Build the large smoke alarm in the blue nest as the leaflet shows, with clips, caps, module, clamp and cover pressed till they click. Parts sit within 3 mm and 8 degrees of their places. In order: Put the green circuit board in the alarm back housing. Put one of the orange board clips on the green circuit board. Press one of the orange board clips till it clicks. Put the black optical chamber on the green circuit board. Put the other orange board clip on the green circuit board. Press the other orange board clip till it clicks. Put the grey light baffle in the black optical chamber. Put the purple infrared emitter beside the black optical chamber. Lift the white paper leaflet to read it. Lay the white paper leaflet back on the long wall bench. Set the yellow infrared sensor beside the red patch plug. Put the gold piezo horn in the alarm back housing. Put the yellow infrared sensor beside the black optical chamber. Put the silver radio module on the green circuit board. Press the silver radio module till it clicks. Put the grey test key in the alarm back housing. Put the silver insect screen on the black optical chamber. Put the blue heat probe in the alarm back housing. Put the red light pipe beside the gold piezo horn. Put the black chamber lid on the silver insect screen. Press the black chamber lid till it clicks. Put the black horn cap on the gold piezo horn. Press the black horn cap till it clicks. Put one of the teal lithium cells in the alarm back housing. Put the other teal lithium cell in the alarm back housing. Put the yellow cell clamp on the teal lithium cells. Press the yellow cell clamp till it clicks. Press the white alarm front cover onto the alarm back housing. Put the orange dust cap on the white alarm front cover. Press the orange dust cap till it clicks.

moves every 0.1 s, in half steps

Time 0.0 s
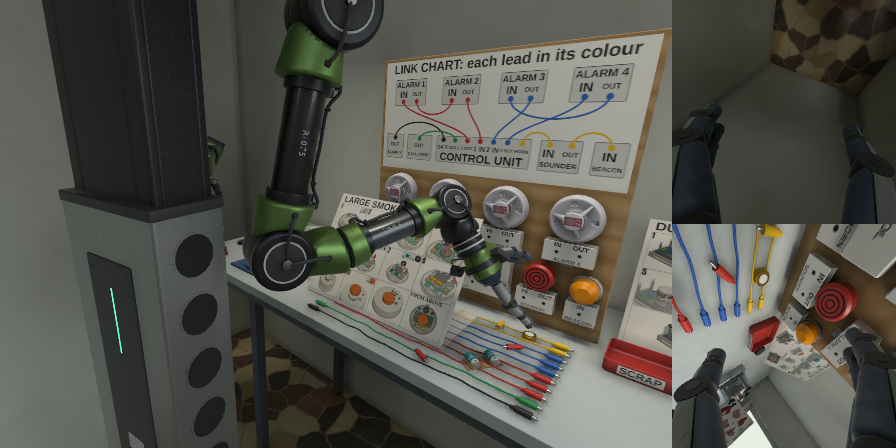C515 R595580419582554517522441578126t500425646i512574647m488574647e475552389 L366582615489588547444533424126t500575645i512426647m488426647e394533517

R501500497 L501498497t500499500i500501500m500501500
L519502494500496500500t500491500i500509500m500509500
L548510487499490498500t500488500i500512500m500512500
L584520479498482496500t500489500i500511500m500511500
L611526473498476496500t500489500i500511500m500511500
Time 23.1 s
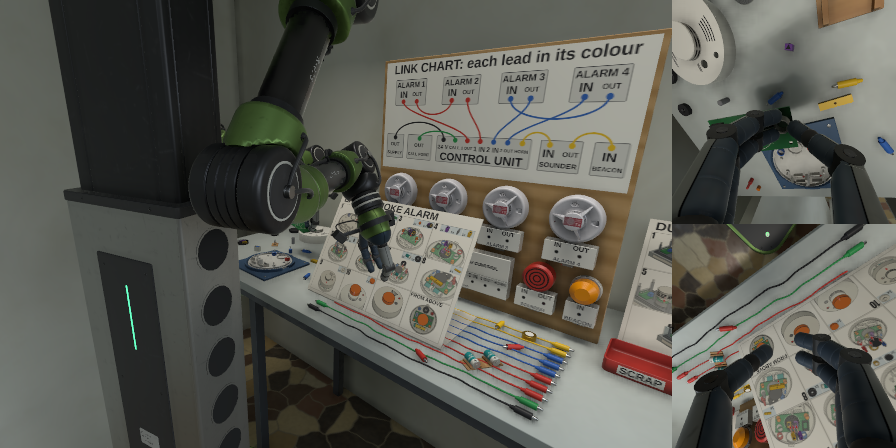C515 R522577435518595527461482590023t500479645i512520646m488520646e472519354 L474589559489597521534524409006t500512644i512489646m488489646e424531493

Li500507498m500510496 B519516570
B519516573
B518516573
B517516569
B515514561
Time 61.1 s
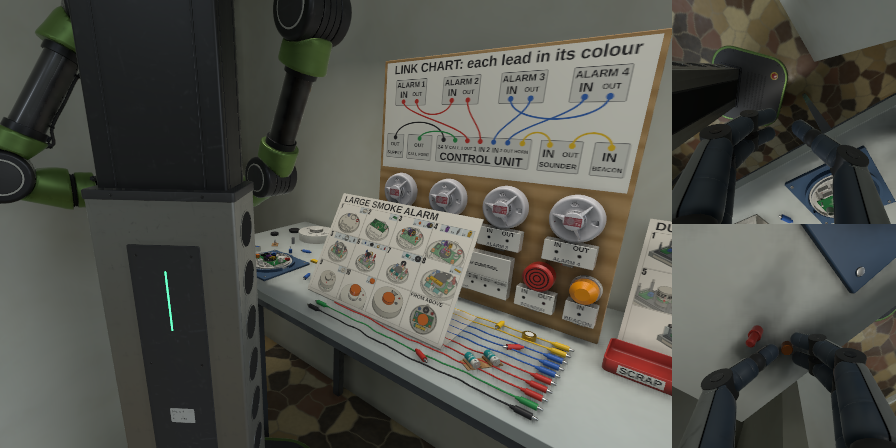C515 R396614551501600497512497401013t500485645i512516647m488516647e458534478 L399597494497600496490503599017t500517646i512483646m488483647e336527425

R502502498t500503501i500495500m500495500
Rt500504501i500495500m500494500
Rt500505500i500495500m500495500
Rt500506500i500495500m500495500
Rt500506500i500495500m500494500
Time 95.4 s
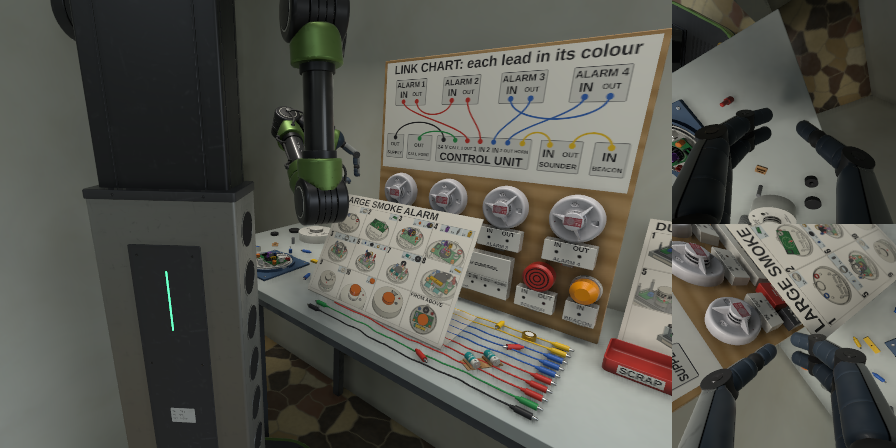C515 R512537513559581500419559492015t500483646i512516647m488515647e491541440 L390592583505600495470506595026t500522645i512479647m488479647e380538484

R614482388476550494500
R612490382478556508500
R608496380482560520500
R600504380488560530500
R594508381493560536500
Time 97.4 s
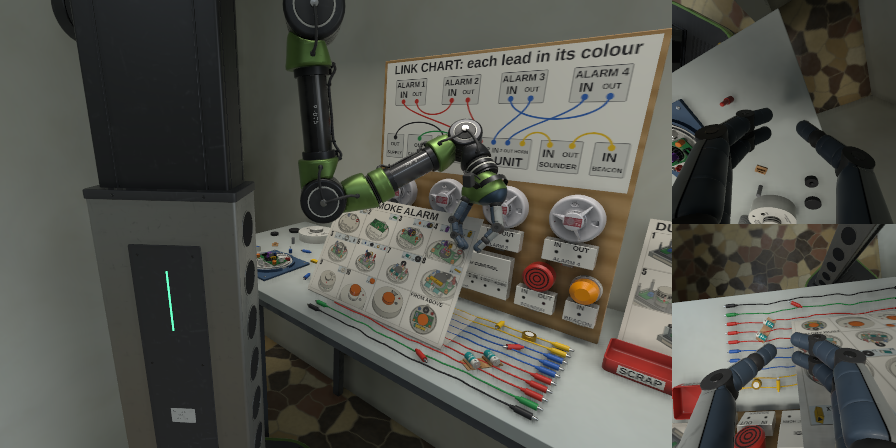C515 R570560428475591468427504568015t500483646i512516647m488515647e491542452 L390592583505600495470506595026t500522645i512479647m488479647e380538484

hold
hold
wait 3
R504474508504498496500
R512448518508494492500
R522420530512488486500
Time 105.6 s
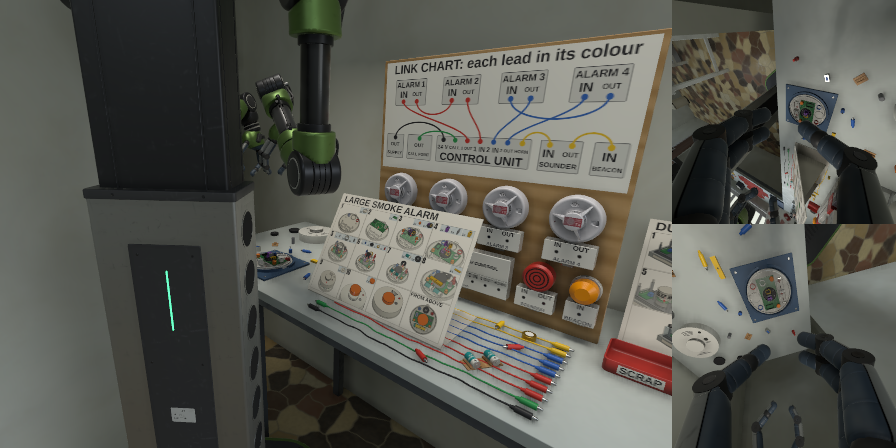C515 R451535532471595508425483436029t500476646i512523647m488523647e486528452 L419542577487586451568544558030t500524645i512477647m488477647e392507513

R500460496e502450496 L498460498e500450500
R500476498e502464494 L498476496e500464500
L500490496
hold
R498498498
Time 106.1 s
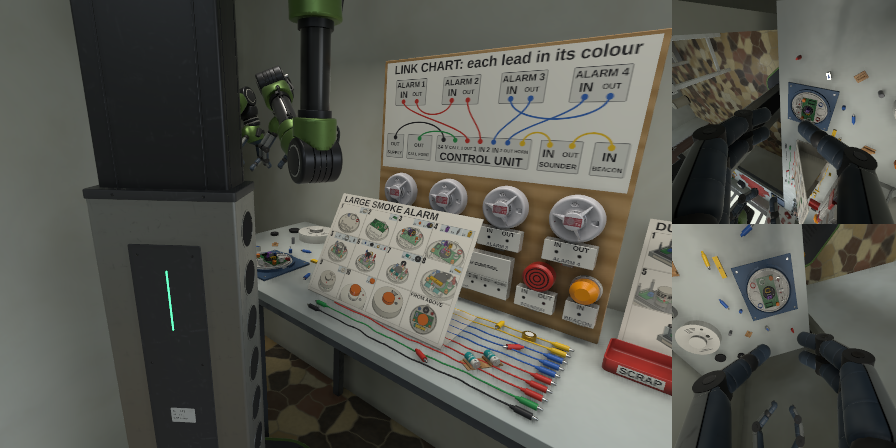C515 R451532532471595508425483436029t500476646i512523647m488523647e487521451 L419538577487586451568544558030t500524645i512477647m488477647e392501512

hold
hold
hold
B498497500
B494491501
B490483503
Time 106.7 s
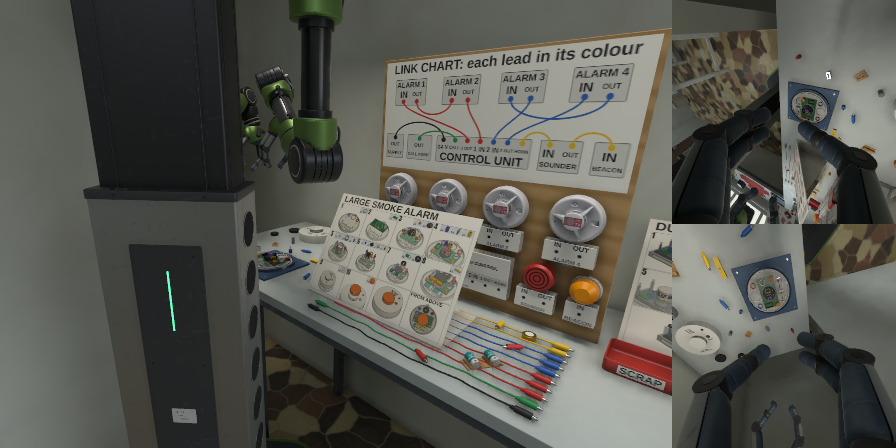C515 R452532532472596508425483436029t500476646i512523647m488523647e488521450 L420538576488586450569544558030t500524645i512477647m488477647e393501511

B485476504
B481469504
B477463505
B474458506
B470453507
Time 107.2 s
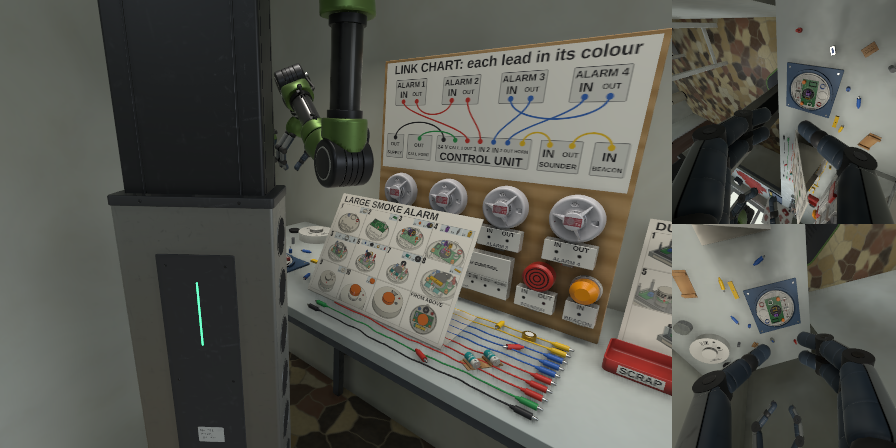C515 R468531520471595508426483435029t500476646i512523647m488523647e505521439 L435538564488586450567544560030t500524645i512477647m488477647e409501499

B468449508
B466445508
B465443508
B463441508
B463440509
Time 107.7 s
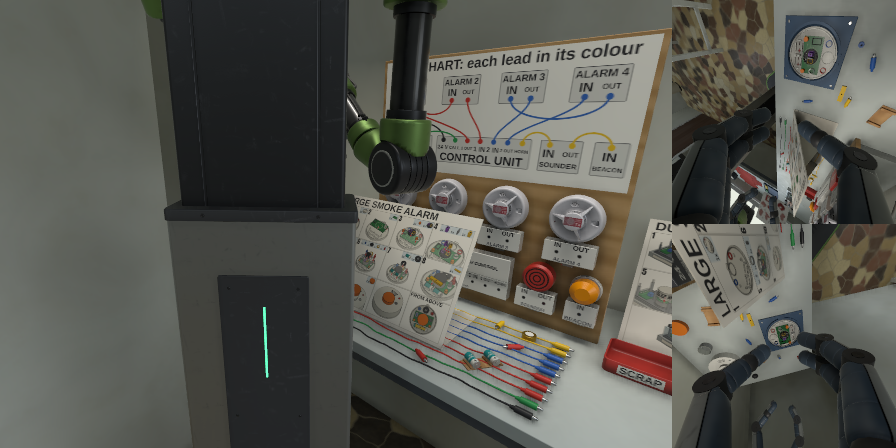C515 R494531501471595507428483432029t500476646i512523647m488523647e534521422 L460538544490586450566544562030t500524645i512477647m488477647e436501479

B463439509
B464441509
R500500500 B465443508
B466446507
B468449507
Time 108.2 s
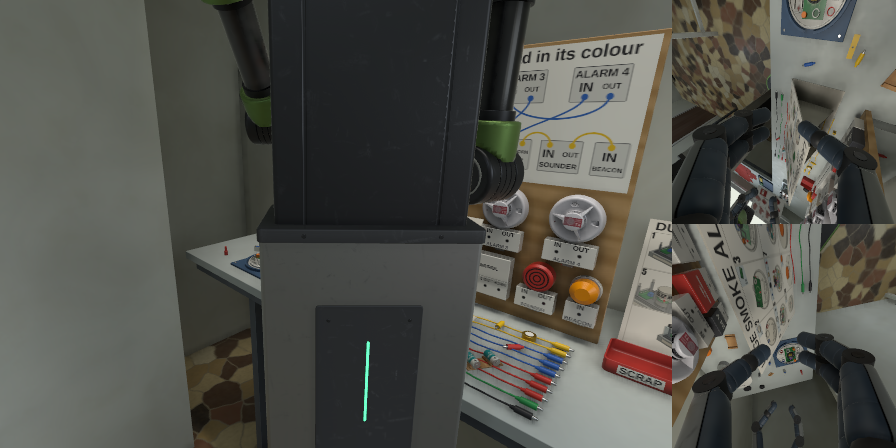C515 R523532483471595506431483430029t500476646i512523647m488523647e565521404 L488538525491586450563544564030t500524645i512477647m488477647e465501458

B471454507
B475459506
B478465505
B482471504
B486478504
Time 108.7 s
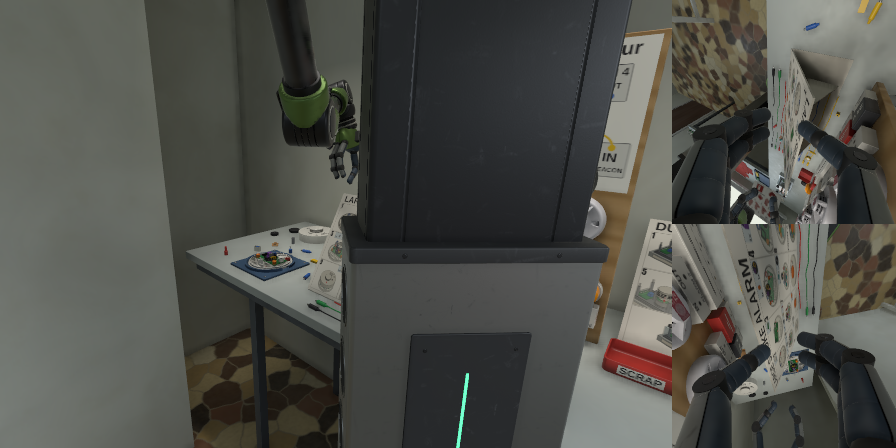C515 R543531470470595505432483429029t500476646i512523647m488523647e586521393 L507538512492586450562544565030t500524645i512477647m488477647e485501445

B490484503
B495492501
hold
hold
hold
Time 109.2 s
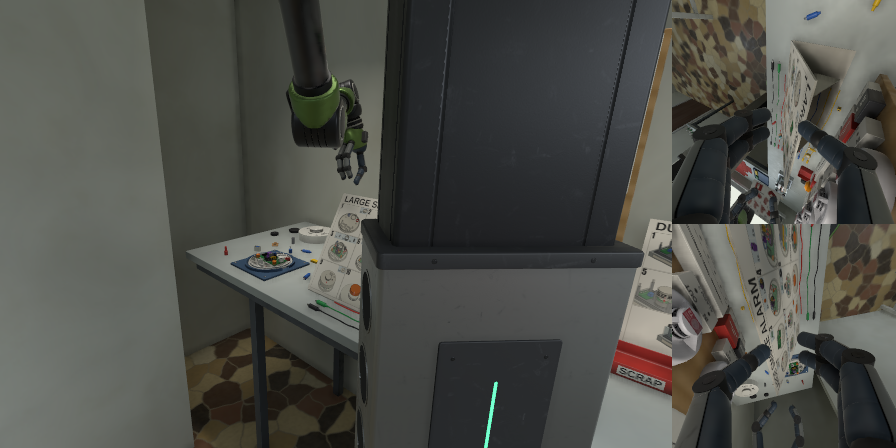C515 R546532468470595505432483428029t500476646i512523647m488523647e590521391 L510538509493586450562544565030t500524645i512477647m488477647e489501443

hold
hold
hold
hold
hold
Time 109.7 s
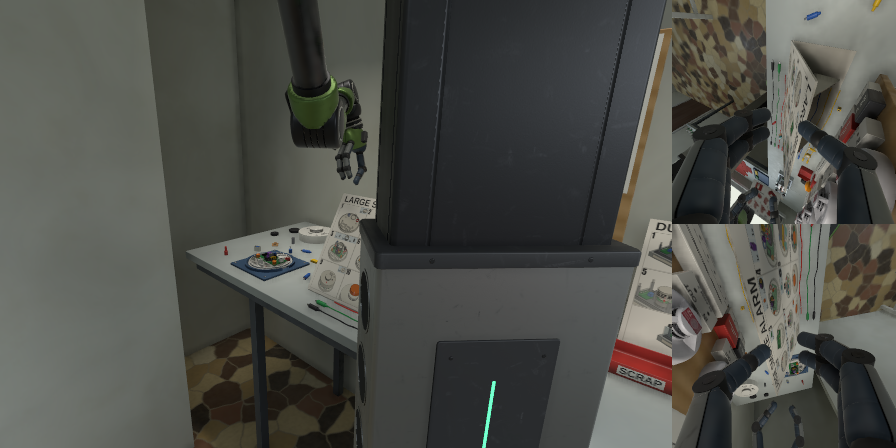C515 R546531468471595505432483428029t500476646i512523647m488523647e591521391 L510538509492586450562544565030t500524645i512477647m488477647e489501442

hold
R496514518 L496520503
R496530536 L495534507500498500500
R497544554 L497532506
R496550562500498500500
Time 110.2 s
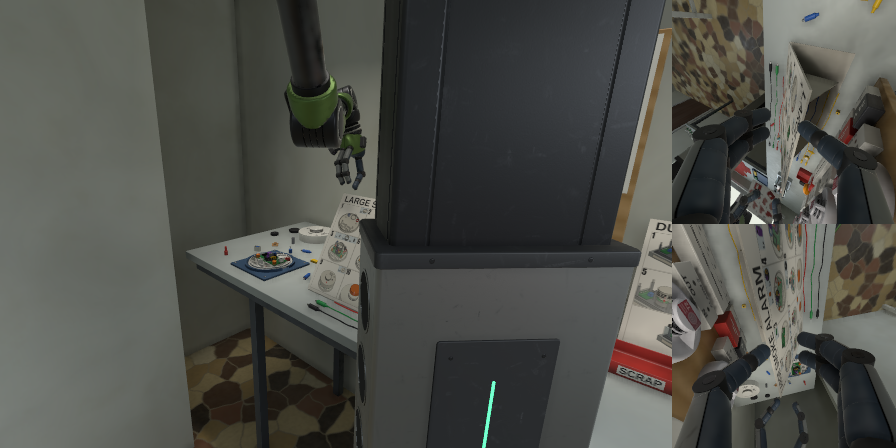C515 R546536474471595505432483428029t500476646i512523647m488523647e589521393 L510542510493586449561544566030t500524645i512477647m488477647e489501443

R496548562
R495544554 L500500498
R492540533
R489538511
R489536495
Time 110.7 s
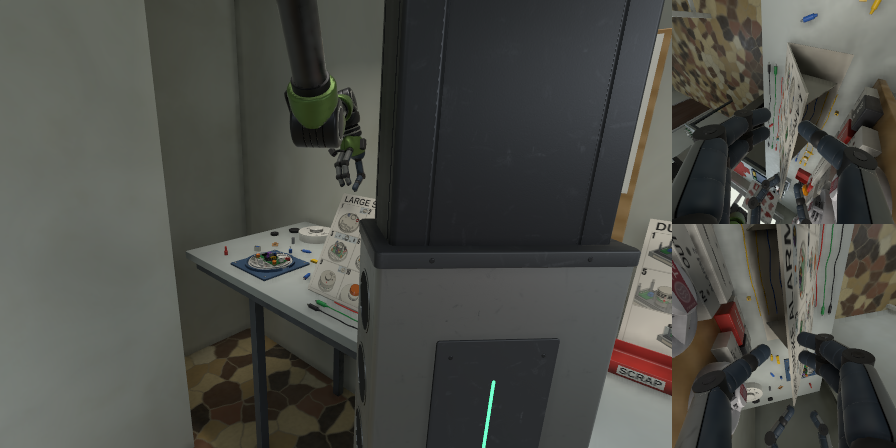C515 R544546484471595504433482428029t500476646i512523647m488523647e587521398 L510543511493586449561544566030t500524645i512477647m488477647e489501443

R487536490
R487534490
R487534492
R493522495
hold
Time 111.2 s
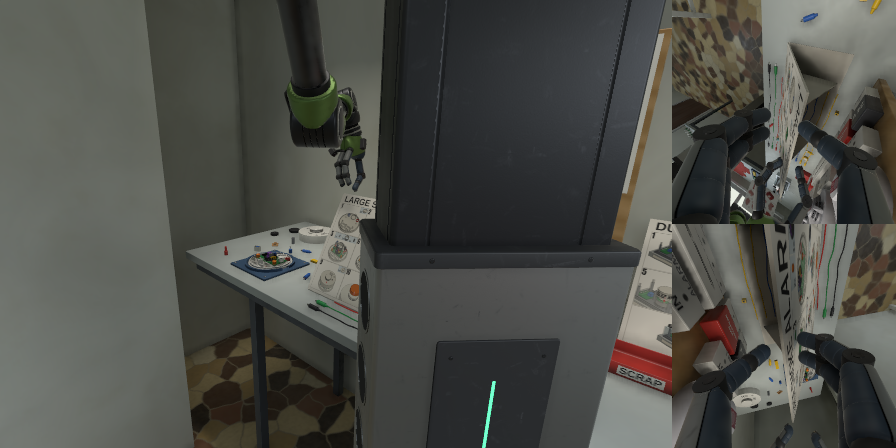C515 R542554483471595504433483428029t500476646i512523647m488523647e588521395 L510543511493586449561544566030t500524645i512477647m488477647e489501443

hold
hold
Rt500505500i500495500m500496500
Rt500506500i500494500m500495500
Rt500506500m500495500
Rt500506500i500494500m500495500
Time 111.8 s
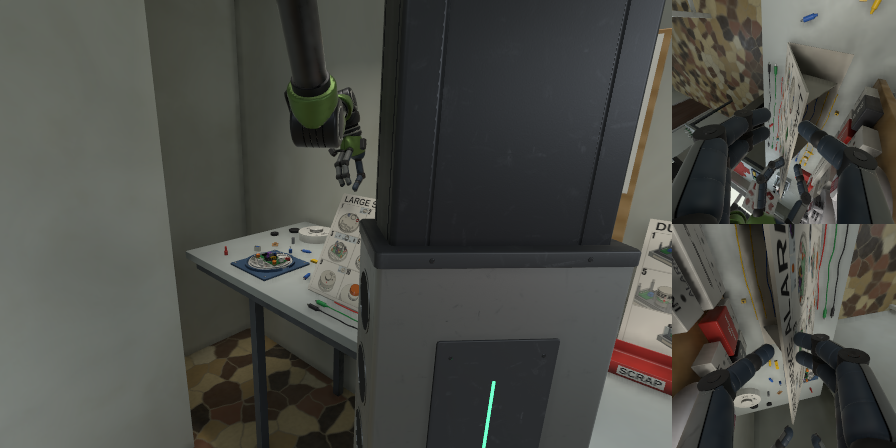C515 R542554483471595505433483428020t500481646i512518647m488519647e588521395 L510543511493586449561544566030t500524645i512477647m488477647e489501443

Rt500506500i500494500m500495500
Rt500506500i500494500m500495500
Rt500506500i500499500m500495500
R500500498t500506500i500500499m500495500
Rt500506500m500495500
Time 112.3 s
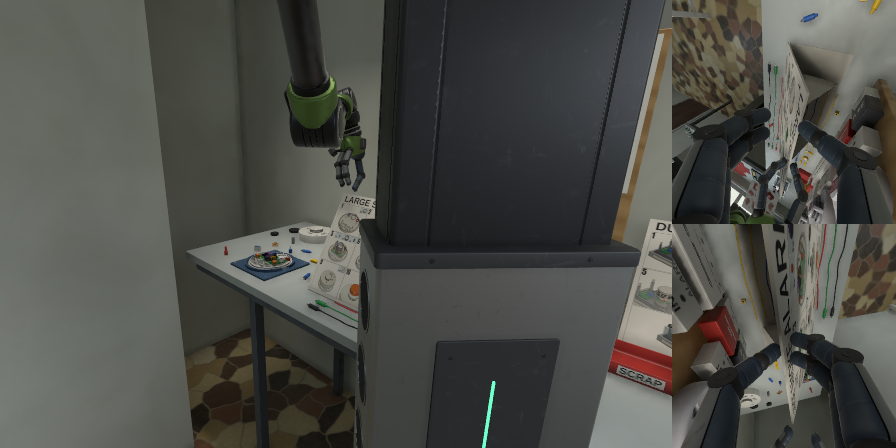C515 R541554483471595505433483428007t500490646i512515647m488513647e588521395 L510543511493586449561544566030t500524645i512477647m488477647e489501443

R500500498t500502499i500497499m500499499
Rt500503498i500494499m500497499
R499500496t500503497i500493498m500496498
R495500493t500504498
R491500489
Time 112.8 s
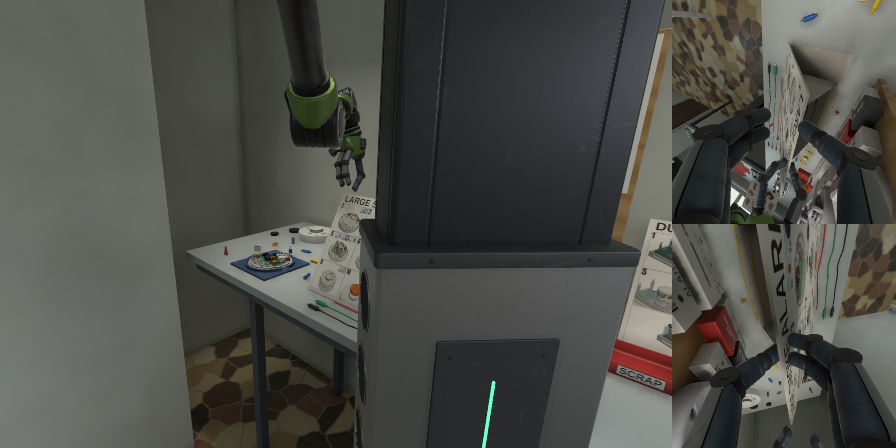C515 R541554482471595505433483428001t500493645i512512646m488510646e588521395 L510543511493586449561544566030t500524645i512477647m488477647e489501443

R490498487i500496499
R488500484
R488500482
R486502482t500505498m500499500
R486502482
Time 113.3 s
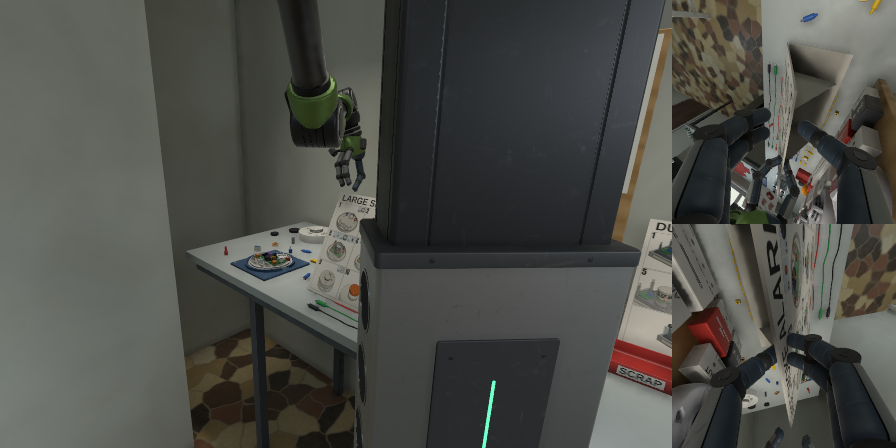C515 R539554479471595505433483428001t500492645i512511646m488510646e588521394 L510543511493586449561544566030t500524645i512477647m488477647e489501443

R488502486
R489500489
hold
hold
hold
hold
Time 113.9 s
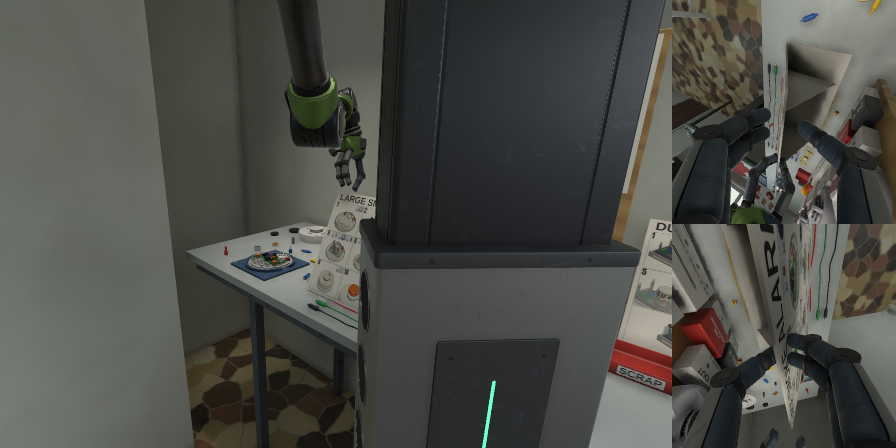C515 R537554478471595505433483428001t500493645i512511646m488510646e589521394 L510543511493586449561544566030t500524645i512477647m488477647e489501443

R495498491t500508497i500496499m500496499 L493482491507500493500
R490494485t500510495i500494498m500495498 L486468484516500486500
R481488473 L475462473518500482500
R472484466m500494498 L466466462518500484500
R466480462 L459472455516500486500
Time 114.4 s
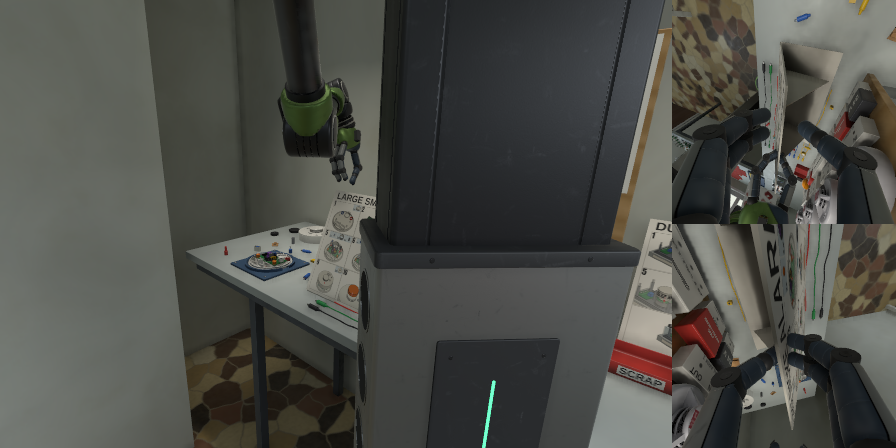C515 R534552475470595505433483428000t500494644i512511646m488510646e589521393 L506538507501591458565532570030t500524645i512477647m488477647e485506436

R464480461 L458474452514500486500
R468480466 L461476457512500485500
R473480471 L466478464509500489500
R482482480 L479482475507500493500
R489482489 L488484484504500497500
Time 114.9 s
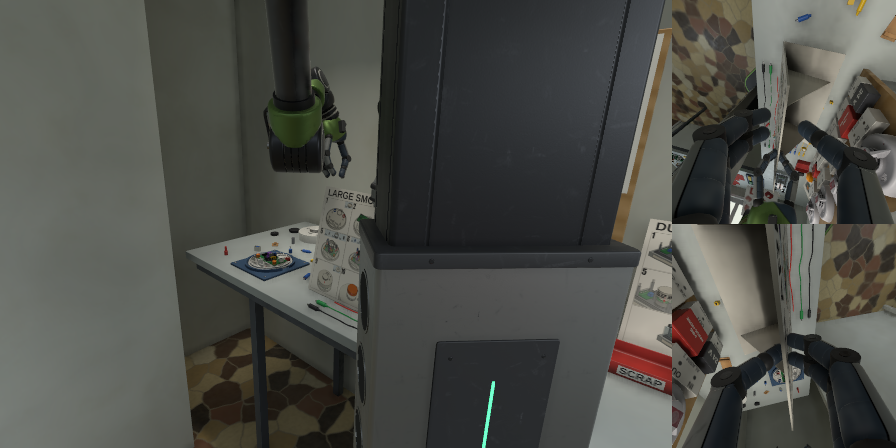C515 R528548468471596505433483428000t500494644i512511646m488510646e589521393 L499533499509594467567518572030t500524645i512477647m488477647e480512425

R497486494
L499494496
hold
hold
R499494496 L500494496509508493500
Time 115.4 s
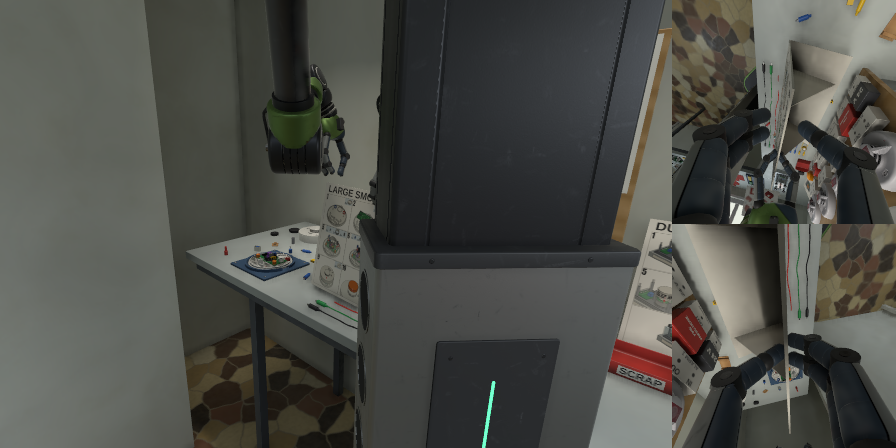C515 R527547467471595505433483428000t500494644i512511646m488510646e588521394 L498532498510594468567517572030t500524645i512477647m488477647e480512425

R497492494500498500500 L499488492516512488500
R491492489 L494490487513510490500
R488494484500496500500 L488496482
R486498482500496500500 L483500478502498498500
R484500480498494500500 L479502475500496498500
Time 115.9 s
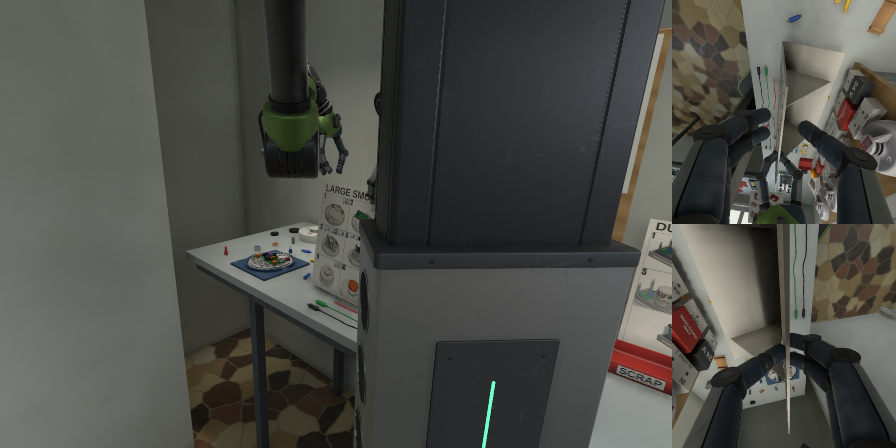C515 R525546465471595504434483426000t500494644i512511646m488510646e588521394 L496531496514596474571508570030t500524645i512477647m488477647e479514421

R485500478 L477502473498494498500
R483500478498494500500t500507497i500493497 L477502473
R484498480 L477502475498496500500
R484500482500496498500 L481502477500496500500
R488500486 L484502482500496500500
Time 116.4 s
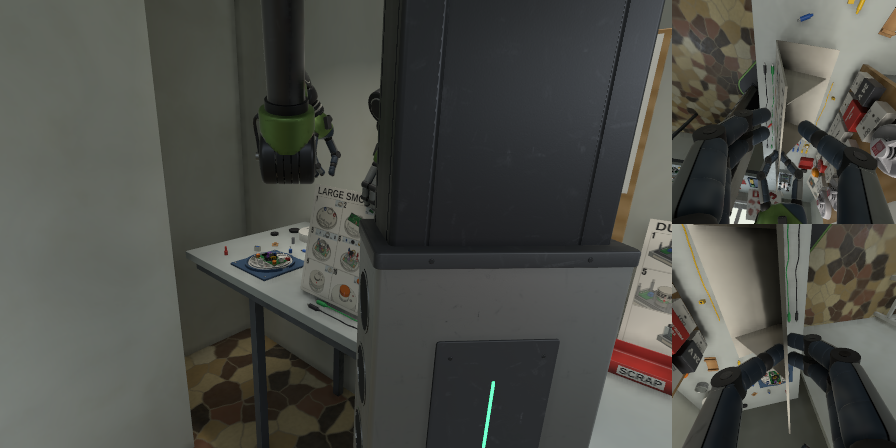C515 R522546461471596502437482424000t500494644i512511646m488510646e588521394 L491532491516595474569508572030t500524645i512477647m488477647e477516416

R493500489500498500500 L490502487
R497502494 L495504491
R500504496 L499506496
hold
hold
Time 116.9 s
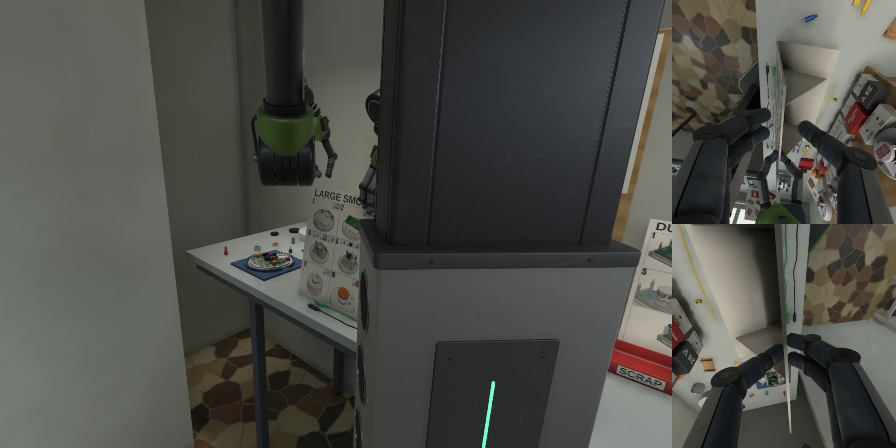C515 R521547460471596502438482424000t500494644i512511646m488510646e588521394 L490533490516595474568508573030t500524645i512477647m488477647e477516414

hold
hold
hold
L502498496
R502498496
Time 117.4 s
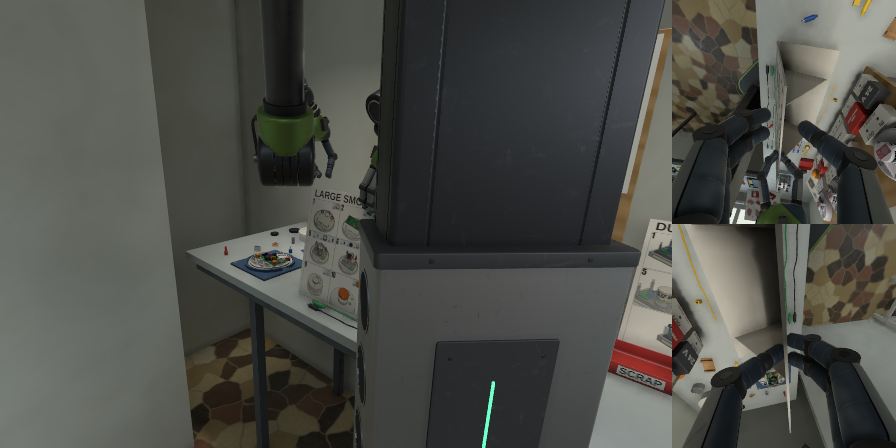C515 R521547460471596502438482424000t500494644i512511646m488510646e588521394 L490533490516595474568508573030t500524645i512477647m488477647e477516414

hold
hold
L502498498
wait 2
Rm500493497 L511516489498498502500t500495500i500505500m500505500
L521532480498496504500
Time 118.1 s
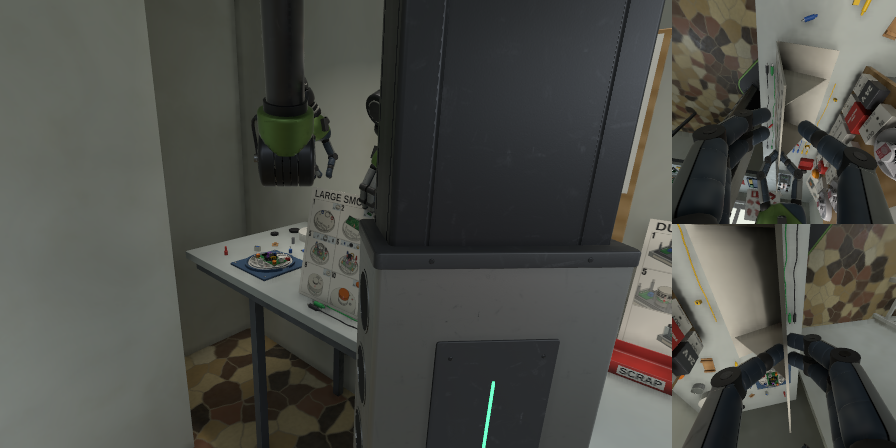C515 R521548460471596502438482424000t500494644i512511646m488510646e588521393 L490533489516595474568508573028t500523645i512478647m488478647e477516414

L519548476497496506500
L511552479498496504500t500498499i500502499m500503499
L502552484t500494498i500505498m500505498
L497546490t500499500i500501500m500501500
L497530494
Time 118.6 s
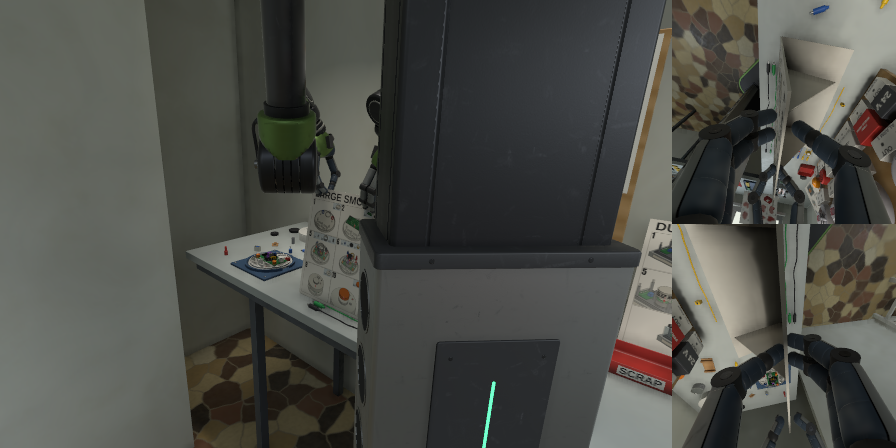C515 R521547460471596502438482424000t500494644i512510646m488509646e588521393 L492544486514595472566512574015t500516644i512484646m488484646e478518407

L499514496i500498501m500498501
hold
hold
hold
Lt500496500i500505500m500505500
hold
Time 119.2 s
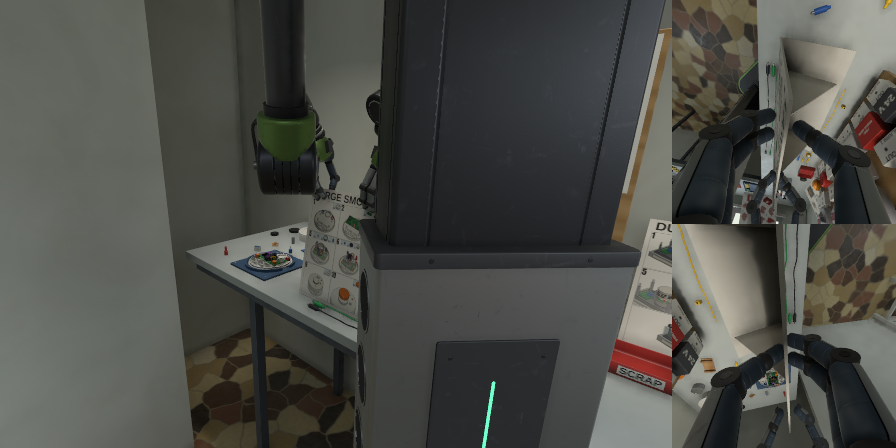C515 R521547460471596502438482424000t500494644i512510646m488509646e588521393 L492546485515595473566511574017t500518645i512483647m488483647e478518406

Lm500505500
Lt500496500i500505500m500505500
Lt500496500i500505500m500505500
Lt500496500i500505500m500505500
Lt500496500i500505500m500505500
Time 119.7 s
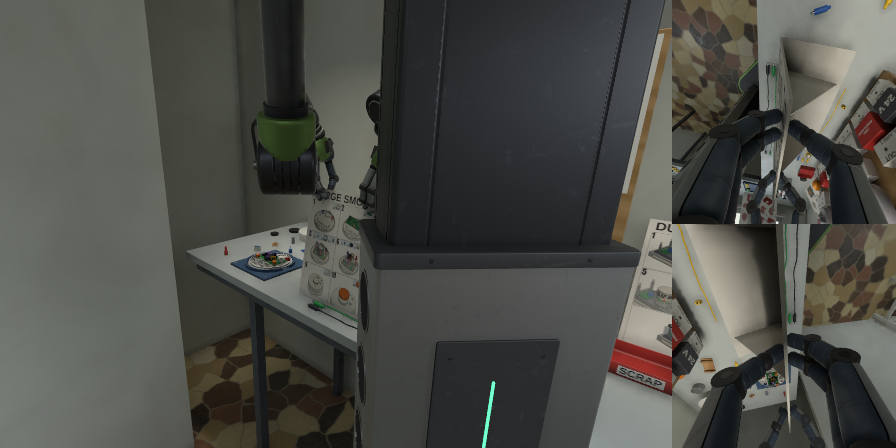C515 R521548460471596502438482424000t500494644i512511646m488509646e588521393 L492546485515595473566511574003t500511645i512491647m488491647e478518406

Lt500496500i500505500m500505500
Lt500499500i500501500m500501500
Lt500495497i500504497m500505497
Lt500489494i500508495m500509495
Lt500486492i500511494m500511494
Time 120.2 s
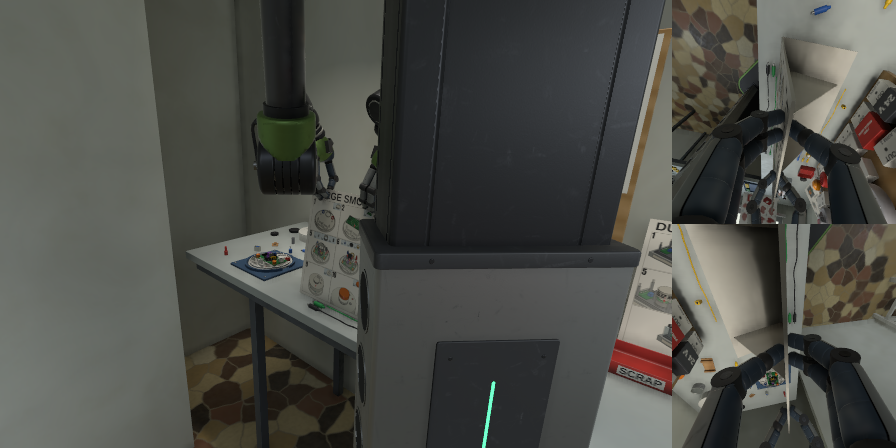C515 R521547460471596502438482424000t500494644i512511646m488509646e588521393 L492546485515595472566512574000t500509644i512493646m488494646e478518406

Lt500487494i500510496
hold
Rt500503499i500497499m500496499
Rt500501500i500499500m500499500 L500500498
Rt500498500i500502500m500502500
Rt500497500i500503500m500503500
Rt500496500i500504500m500504500
hold
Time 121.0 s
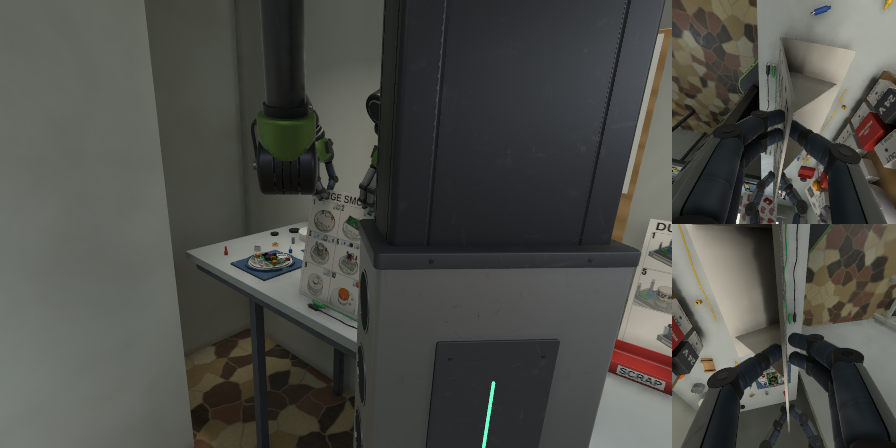C515 R521547460471596502438482424006t500490645i512514646m488513646e588521393 L492546485514595472566512574000t500509644i512493646m488494646e478519406

Ri500501500m500502500
hold
Rt500498500
Rt500496500m500501500
Rt500496500i500501500
Rt500496500m500501500
Rm500501500
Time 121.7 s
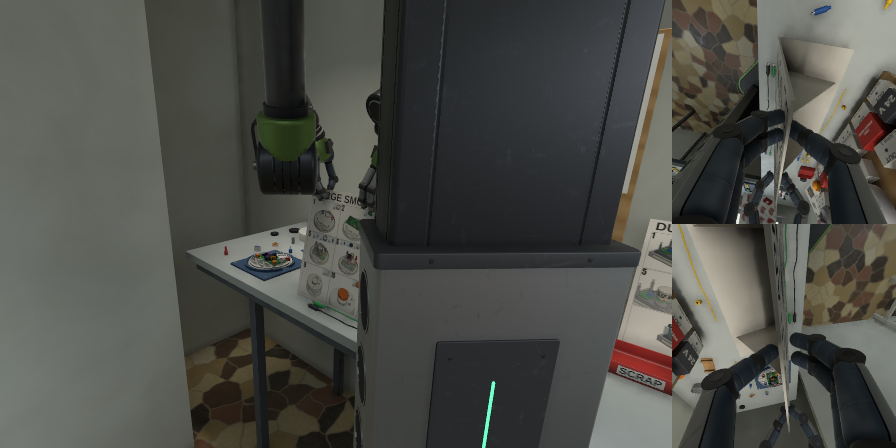C515 R521547460471596502438482424013t500485645i512515646m488515646e588521393 L492546485514595472566512574000t500509644i512493646m488494646e478519406

hold
R502496498
R502488500
R504474500
R506460503
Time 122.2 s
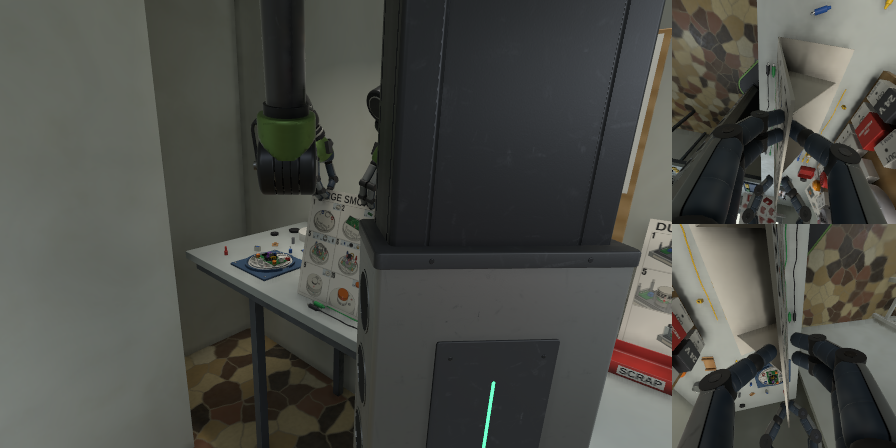C515 R521545460471596502438482424015t500483645i512515646m488515646e588521394 L492546485514595472566512574000t500509644i512493646m488494646e478519406

R507450505
R507446505
R506454503
R504472500
hold
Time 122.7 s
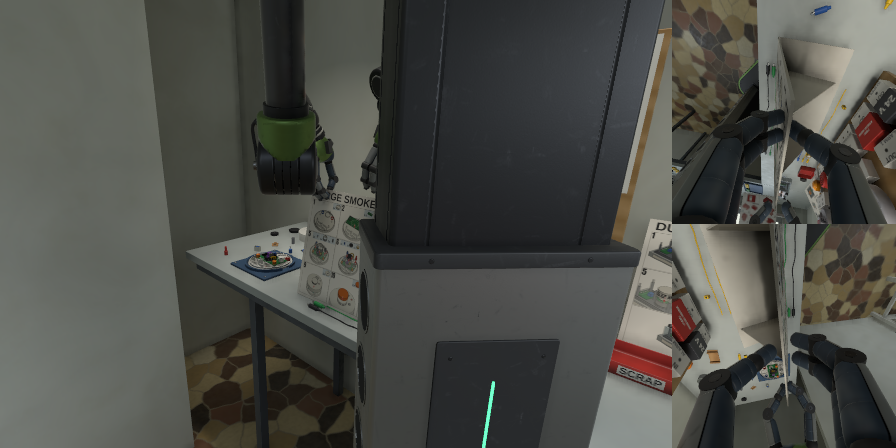C515 R522536461471596502438482424015t500483645i512515646m488515646e584521397 L492546486514595472566512574000t500509644i512493646m488494646e478519406

R502496498
hold
hold
R518488516499514506500
R534482534499530512500
R552498555498550518500
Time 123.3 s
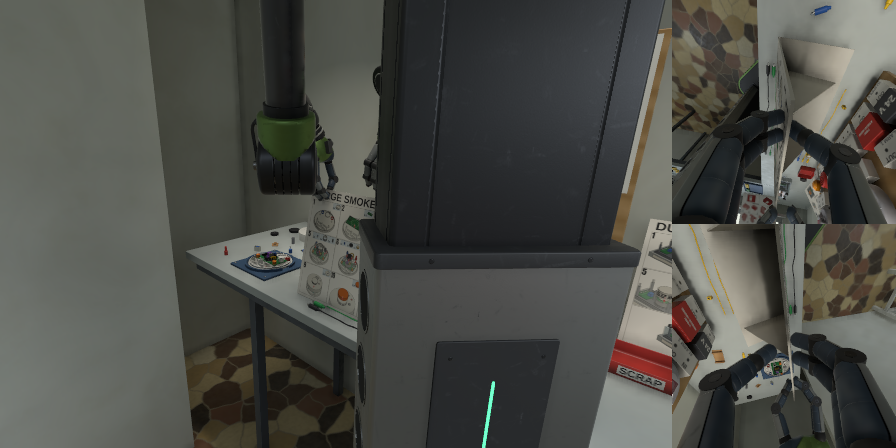C515 R524534464468595503433480429015t500483645i512515646m488515646e584520397 L492546485514595472566512574000t500509644i512493646m488494646e478519406

R559526562498564518500 L502498498
R561556560498572516500t500500501
R558574550499574510500
R556584537503576506500
R553588529505576505500
